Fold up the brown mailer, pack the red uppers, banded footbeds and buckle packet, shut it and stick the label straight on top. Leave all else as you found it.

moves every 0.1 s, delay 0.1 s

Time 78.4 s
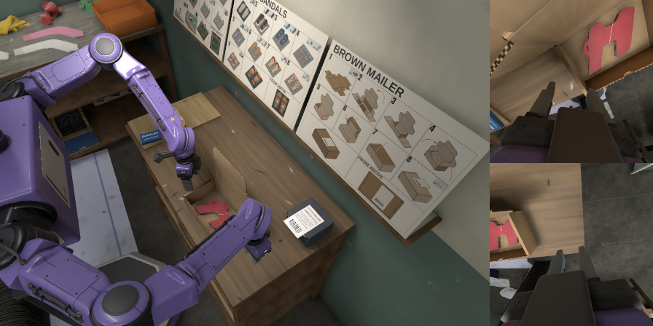C552 R505728345500600500560500420029e451648285 L450742423501600500486500401066e399643469

L468502576501521501504
L472502579501520501500
L476501581500520501503e447508543
L477501581500519501500e446511538
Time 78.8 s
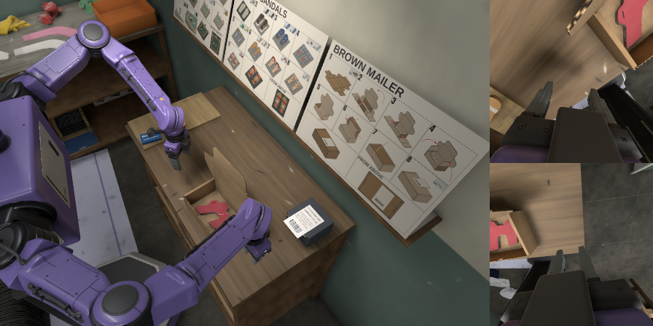C552 R505728345500600500560500420029e451648285 L440742447501600500464500407073e384643487

L478501581500519501503e446513533
L478501582501519501500e448514527
L478500583501519500503e449513522
L476501588501520500500e450514518
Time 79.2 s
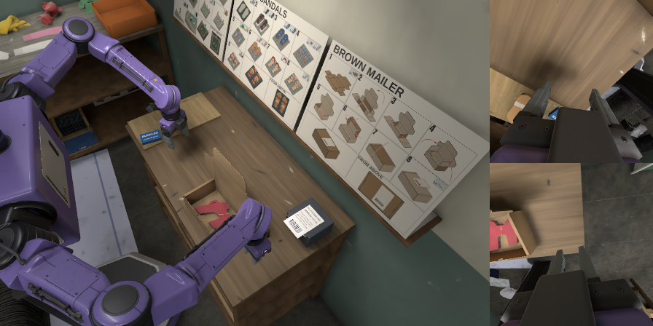C552 R505728345500600500560500420029e451648285 L433742473501600499444500417079e366646499

L475501594501521500503e454515514
L474501596501522501500e461515510
L475501593501522501504e469516507
L478501580501519501500
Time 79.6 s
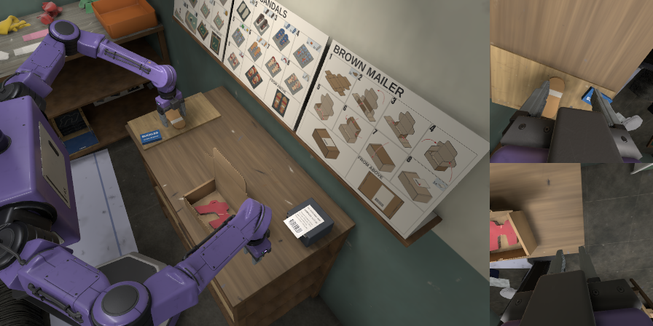C552 R505728345500600500560500420029e451649285 L424742507500600500424500435086e348652505

L483500563501514500500
L489500539501509500500
L495499520
hold
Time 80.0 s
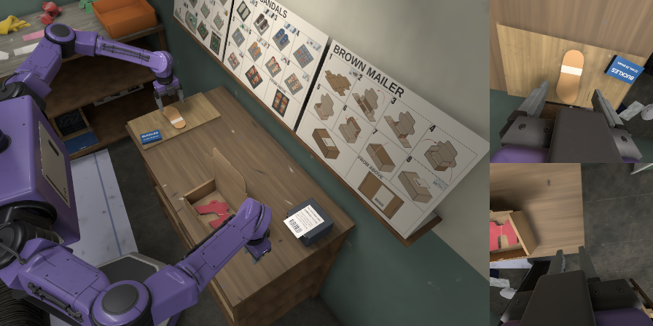C552 R505728345500600500560500420029e451648285 L420743523500600500416500445086e345655505

L500500502
hold
hold
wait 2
L501500499
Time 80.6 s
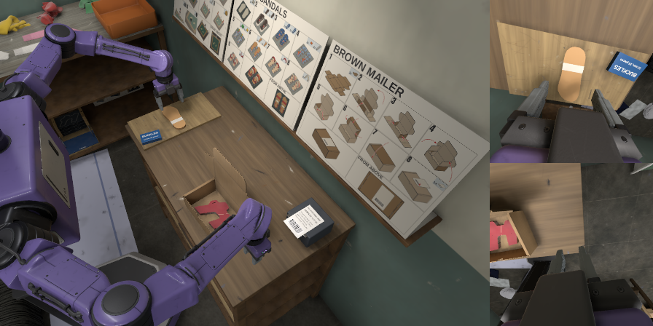C552 R505728345500600500560500420029e451648285 L420743524500600500416500446086e345655505

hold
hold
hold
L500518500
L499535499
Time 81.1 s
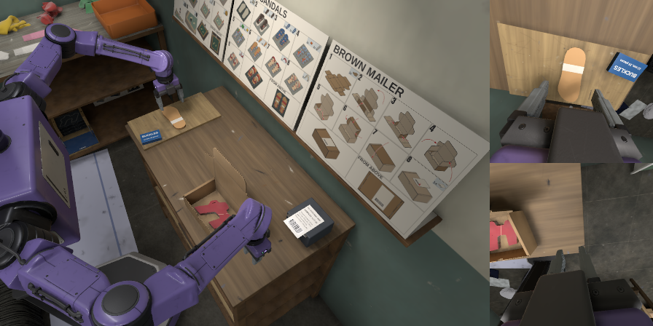C552 R505728345500600500560500420029e451648285 L420743523500600500416500446086e345655505

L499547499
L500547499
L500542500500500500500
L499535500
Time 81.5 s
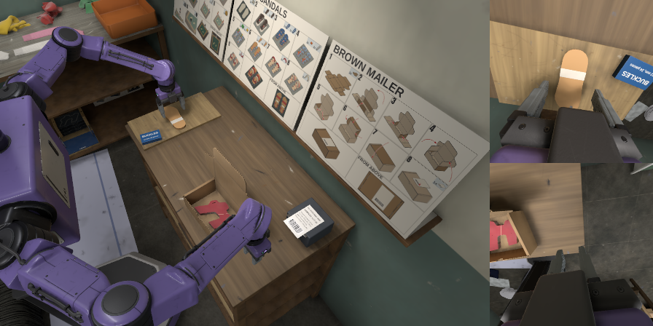C552 R505728345500600500560500420029e451648285 L420755523500600500416500446086e350658505

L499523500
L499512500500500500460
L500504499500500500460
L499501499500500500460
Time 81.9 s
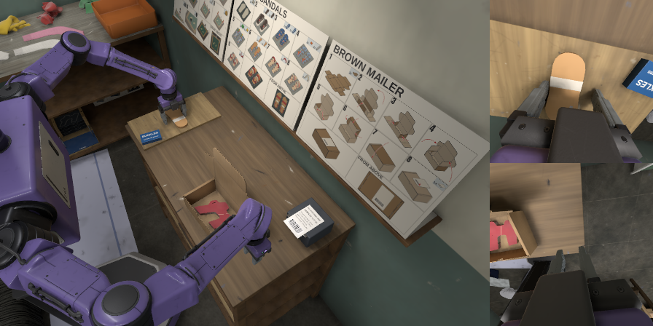C552 R505728345500600500560500420029e451648285 L420764523500600500416500446063e354661504

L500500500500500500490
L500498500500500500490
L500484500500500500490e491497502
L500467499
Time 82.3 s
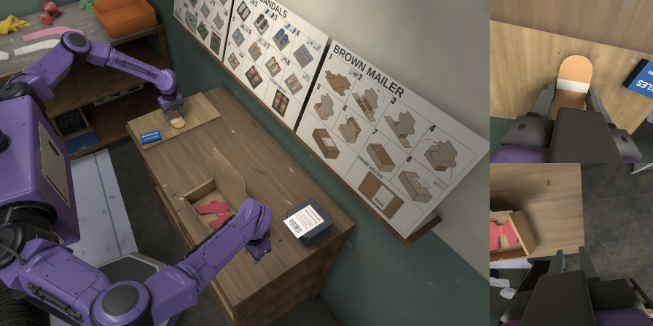C552 R505728345500600500560500420029e451648285 L420764523500600500416500446060e354661504

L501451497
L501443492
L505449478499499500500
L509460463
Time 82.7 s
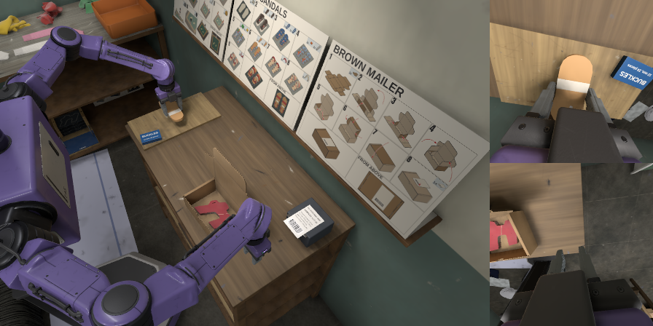C552 R505728345500600500560500420029e451649285 L420749522500600500416501445060e348657505

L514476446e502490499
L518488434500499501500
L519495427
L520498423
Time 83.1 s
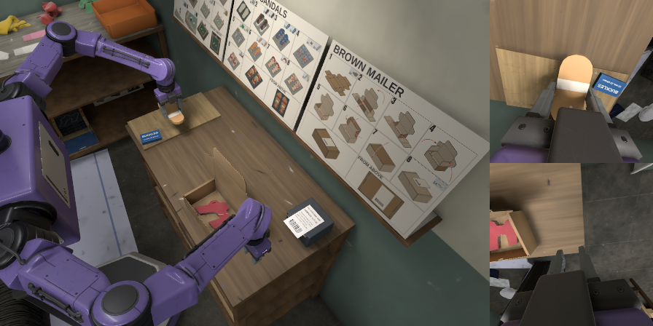C552 R505728345500600500560500420029e451648285 L425741505500600500417500444060e347653505

L519499422e535490491
L519500422499499500500e537491489
L519500422e542491485
L519500422e546491481
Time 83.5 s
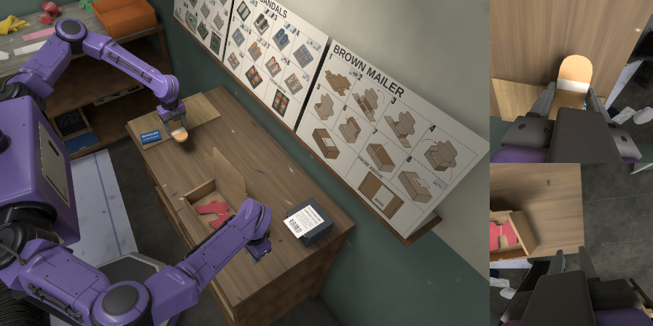C552 R505728345500600500560500420029e451648285 L431741480500600500417500444060e358649502

L520499421e548491477
L520499421500499500500e550492472
L520499422e551494467
L521500423e550496463
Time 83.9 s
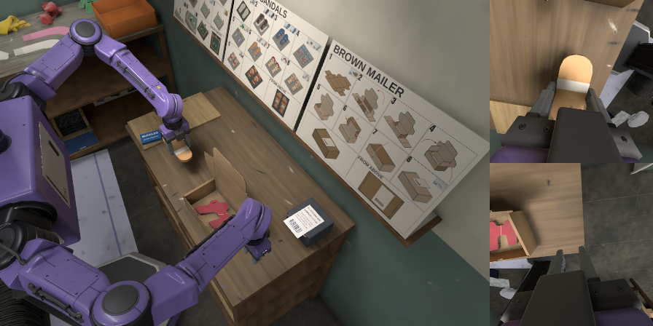C552 R505728345500600500560500420029e451648285 L438741455499600500418500443060e374646495

L524500425499499499500e549498458
L530500426499499499500e548504454
L540500425e549509445
L550501423500499499500e549516436
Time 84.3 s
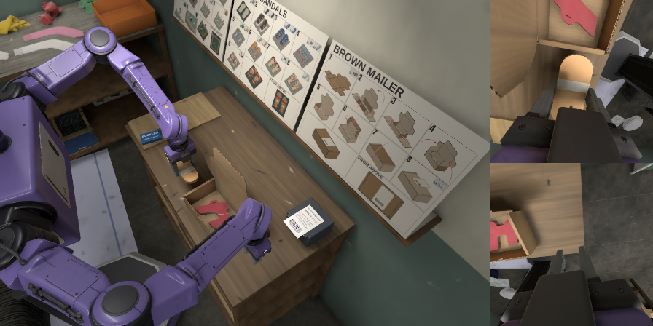C552 R505728345500600500560500420029e451649285 L446741430500600500419500442060e390645482

L556501423500498499500e545521429
L557501426
L549501437
L539500451499499499500
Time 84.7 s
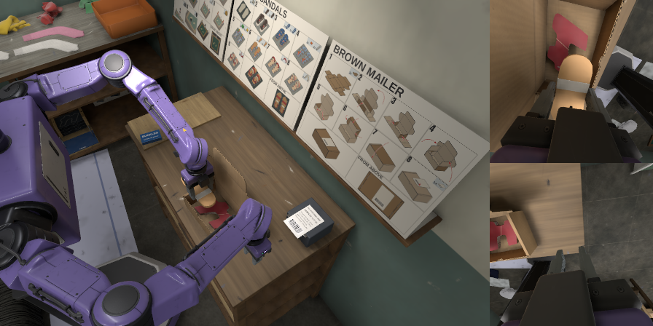C552 R505728345500600500560500420029e451649285 L464742406499600501420500441060e406651460

L524500470
L513499486
hold
hold
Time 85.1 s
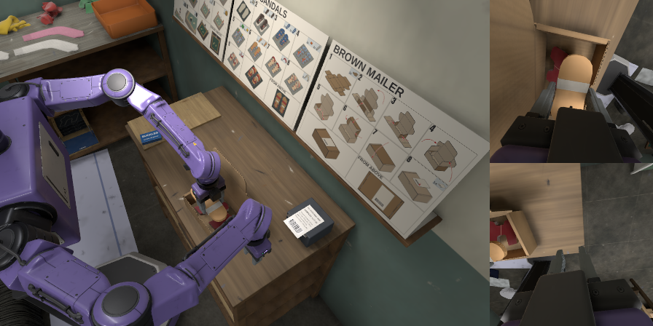C552 R505728345500600500560500420029e451649285 L472742395500600500420500440060e410656444

hold
hold
hold
L505517501
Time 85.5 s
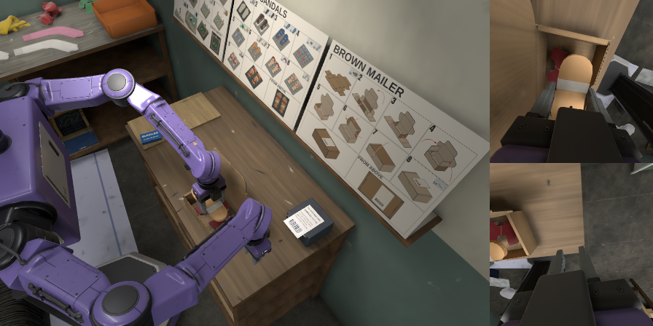C552 R505728345500600500560500420029e451649285 L472742396500600500420500440060e410657444

L509533502e502529488
L509546502
L507548501
L503543501
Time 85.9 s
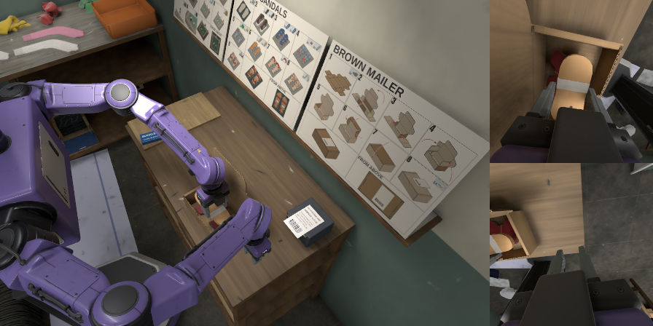C552 R505728345500600500560500420029e451649285 L475753396499600500420499440060e411666440

L501535500
L500522500
L500511500500500499513
hold
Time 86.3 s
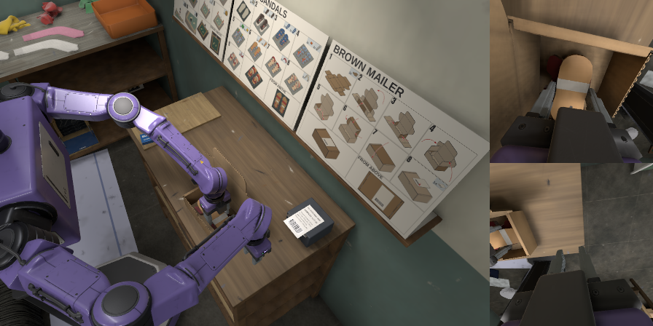C552 R505728345500600500560500420029e451649285 L475762396500600500420500440060e410672437

hold
hold
L499497501
L499482501
L499464501
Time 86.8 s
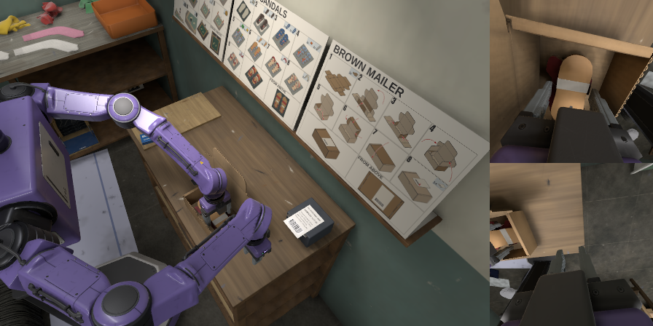C552 R505728345500600500560500420029e451649285 L475763396500600500420500440073e410672437

L497449504500502500500e501467522
L492446508500506500500
L481455520500513500500
L471469533500520501500
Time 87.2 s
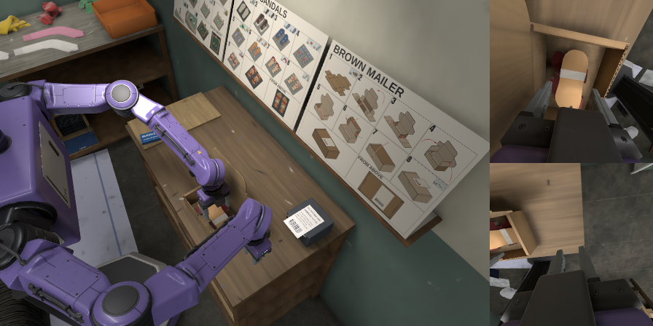C552 R505728345500600500560500420029e451648285 L473747398501600500418500443073e410660446

L460484545500527501500e481475560
L454494553500531501503e474483565
L449499556500534501500e467489567
L448501558500535501500e462495565
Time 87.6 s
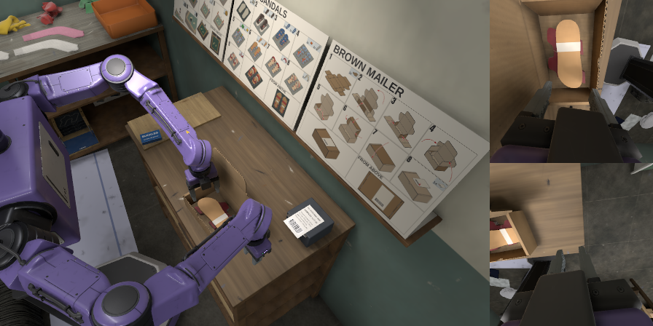C552 R505728345500600500560500420029e451649285 L463742409501600500407501464073e405653461

L448502558500535501500e457497561
L449502559501535501500e452501558
L450502560501534501500
L452501562501533501500
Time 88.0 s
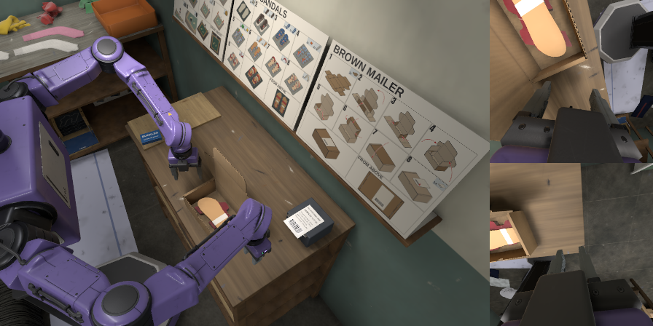C552 R505728345500600500560500420029e451648285 L445742430501600500400501507076e388652486

L453502563500532501500e436505546
L454501564500532501503e433507540
L453501564500532501500e428509535
L453501565501532501500e426509528
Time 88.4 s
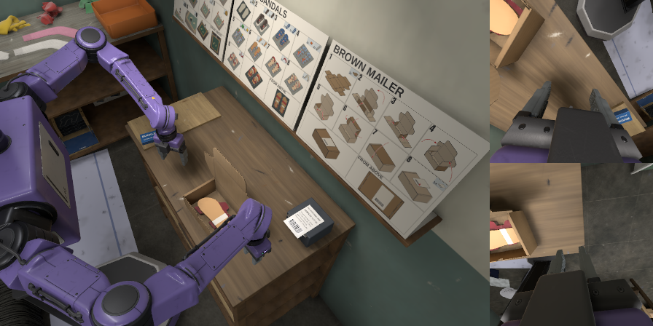C552 R505728345500600500560500420029e451649285 L430742451501600500409501542079e366653500

L450501568501534500500e417513522
L447501573501536500500
L445501575501537501500
L446501573501536501503
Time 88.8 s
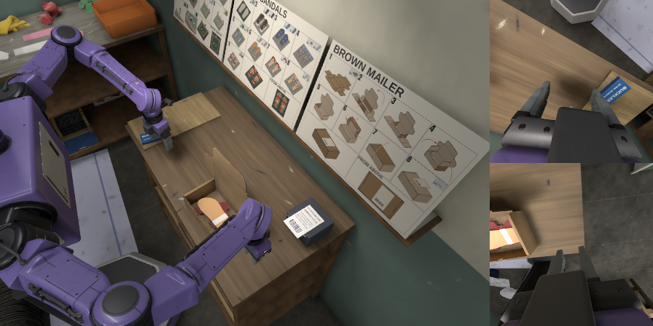C552 R505728345500600500560500420029e451649285 L417742470501600500427501569079e346656505

L454501563501532501500
L464501549500525501500
L477501531500516501500
L488501517
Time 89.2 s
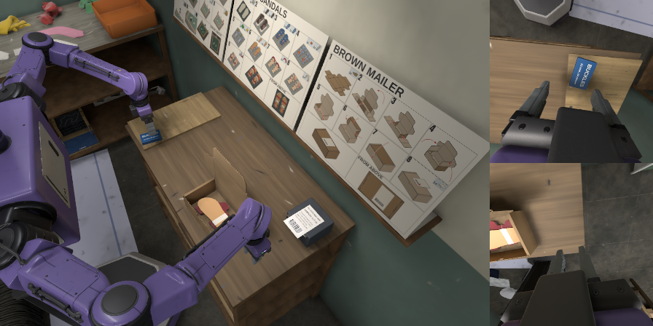C552 R505728345500600500560500420029e451649285 L400742492501600500459501591082e319662503

hold
hold
hold
hold
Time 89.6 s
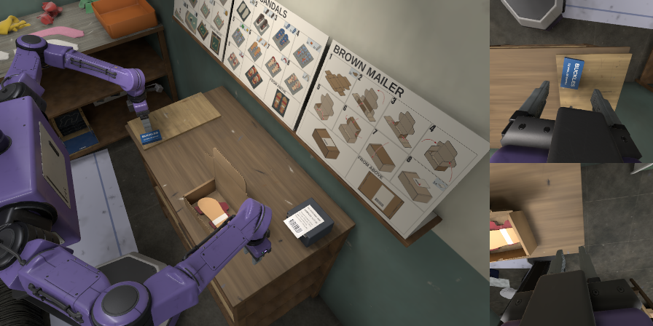C552 R505728345500600500560500420029e451649285 L398742495500600500463500593082e318662503

L498518500
L497536500501500500500
L497548501
L498547501
L498542501
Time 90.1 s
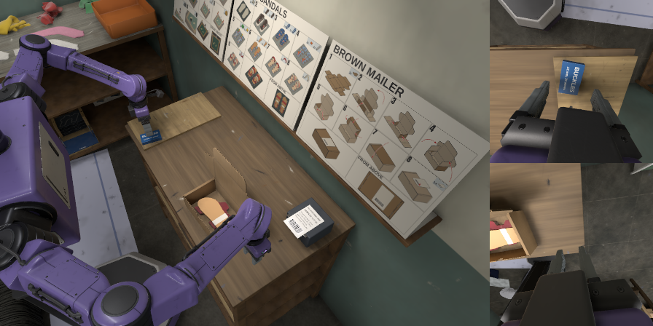C552 R505728345500600500560500420029e451649285 L398751495500600500463500593082e321662504

L498535500
L499524500
L500512500500500500460
L500504500500500500460
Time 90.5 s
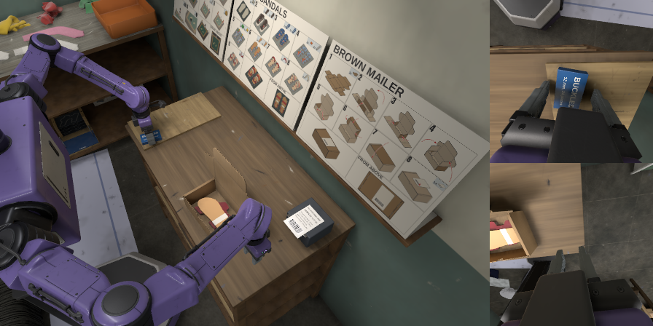C552 R505728345500600500560500420029e451649285 L397763495500600500463499593082e327663505

L500500500500500500460
L500500500500500500460
L500497500500500500490
L500484500500500500490
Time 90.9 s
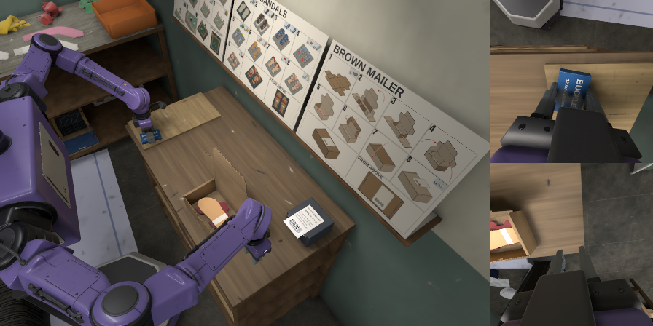C552 R505728345500600500560500420029e451649285 L397764495500600500463500593051e328663505

L500468499500501500490
L502452497
L503445493500503500500
L510449483500508500500
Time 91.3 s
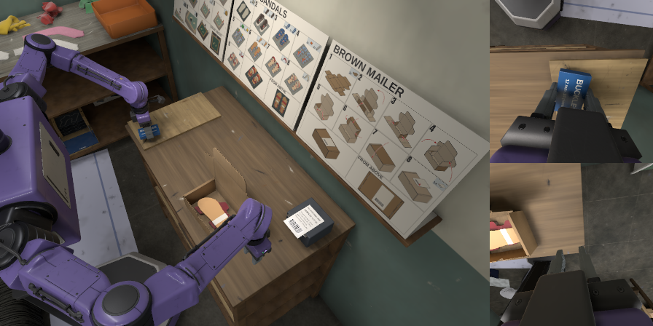C552 R505728345500600500560500420029e451649285 L397754495500600501464500593051e323663504

L518460471500514501500
L527475456500521501500e535489507
L534487445500527501500e552488508
L538495437500530500500e563488505
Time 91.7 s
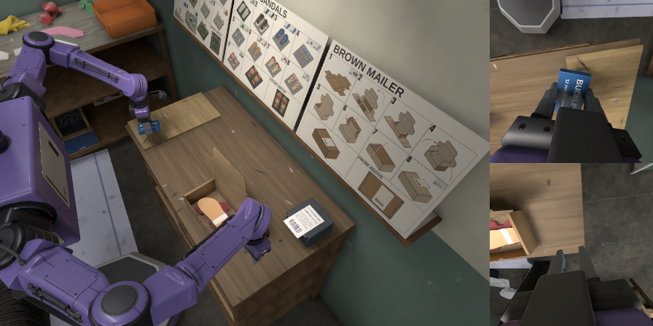C552 R505728345500600500560500420029e451649285 L403742485500600501480499598051e325660504

L540498434499532500500e571489500
L540500433499532500500e575490494
L541500432499532500500e577493487
L541500432499532500500e575496481
